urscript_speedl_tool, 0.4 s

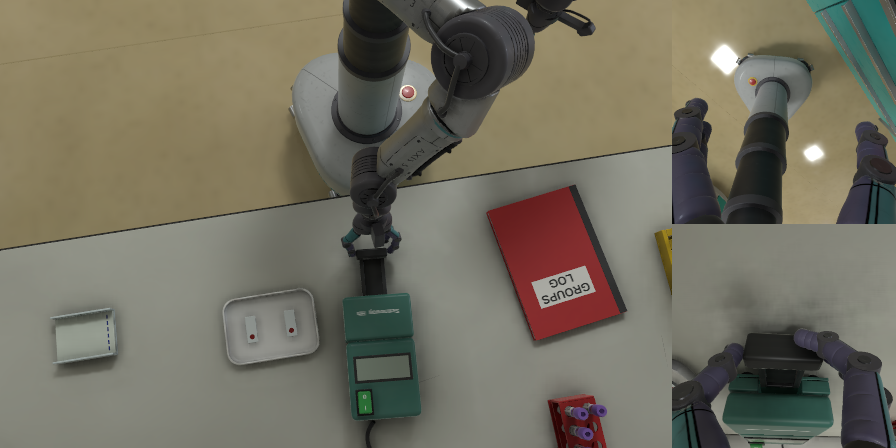R 51 912 169, 3 93 -36, 98 5 21, 38, tips 0 -30 96, 8 11 95, -8 28 97. L 276 803 457, 0 100 0, -59 0 -81, 83, tips 0 50 96, 8 -49 97, -8 -49 97. Camera 938, 0 98 22, 100 0 0

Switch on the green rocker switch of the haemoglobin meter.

speedl(in_tool([-0.040, -0.009, -0.079, 0.06, -0.08, -0.09]), a=5) # right
rq_move(59) # right
set_thumb([0.000, -0.027, 0.000]) # right
set_index([0.000, 0.053, 0.006]) # right
set_middle([0.000, 0.027, 0.000]) # right
speedl(in_tool([0.000, 0.000, 0.000, 0.00, 0.00, 0.00]), a=5) # left
rq_move(0) # left
set_thumb([0.000, 0.000, 0.000]) # left
set_index([0.000, 0.000, 0.000]) # left
set_middle([0.000, 0.000, 0.000]) # left
